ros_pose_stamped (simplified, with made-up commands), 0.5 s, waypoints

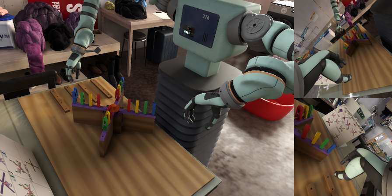R 506 -293 188, 4 2 -100, 90 44 5, 15, tips 13 20 105, 13 59 105, 5 36 60. L 416 337 340, 0 -1 -100, -34 94 -1, 31, tips 12 -18 104, 18 -61 105, 4 -62 105. Base. Camera 831 577 703, -56 -62 -55, -78 62 9
right_pose: {position: {x: 0.5055, y: -0.2928, z: 0.1883}, orientation: {x: 0.529, y: 0.848, z: 0.021, w: 0.012}}
right_gripper: {position: 0.0150}
right_thumb: {thumb_x: 0.0133, thumb_y: 0.0199, thumb_z: 0.1047}
right_index: {index_x: 0.0128, index_y: 0.0593, index_z: 0.1055}
right_middle: {middle_x: 0.0054, middle_y: 0.0357, middle_z: 0.0600}
left_pose: {position: {x: 0.4163, y: 0.3368, z: 0.3404}, orientation: {x: 0.172, y: -0.985, z: 0.003, w: 0.003}}
left_gripper: {position: 0.0308}
left_thumb: {thumb_x: 0.0121, thumb_y: -0.0177, thumb_z: 0.1044}
left_index: {index_x: 0.0181, index_y: -0.0608, index_z: 0.1051}
left_middle: {middle_x: 0.0036, middle_y: -0.0616, middle_z: 0.1050}
base: {forward: 0.0000, left: 0.0000, turn_left: 0.000}

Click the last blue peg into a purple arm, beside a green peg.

right_pose: {position: {x: 0.4726, y: -0.3753, z: 0.1090}, orientation: {x: 0.706, y: 0.708, z: -0.001, w: 0.001}}
right_gripper: {position: 0.0142}
right_thumb: {thumb_x: 0.0139, thumb_y: 0.0192, thumb_z: 0.1047}
right_index: {index_x: 0.0128, index_y: 0.0587, index_z: 0.1054}
right_middle: {middle_x: 0.0054, middle_y: 0.0356, middle_z: 0.0614}
left_pose: {position: {x: 0.4168, y: 0.3357, z: 0.3409}, orientation: {x: 0.172, y: -0.985, z: 0.003, w: 0.003}}
left_thumb: {thumb_x: 0.0122, thumb_y: -0.0175, thumb_z: 0.1045}
left_index: {index_x: 0.0181, index_y: -0.0601, index_z: 0.1051}
left_middle: {middle_x: 0.0036, middle_y: -0.0617, middle_z: 0.1050}
